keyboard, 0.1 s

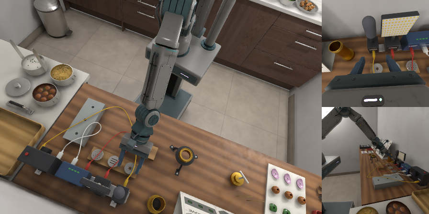R -18 749 134, -24 71 -66, -94 0 35, 62. Base. Camera 881, 12 88 47, 99 -14 0

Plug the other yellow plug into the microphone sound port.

> r15 w16 k2 z7
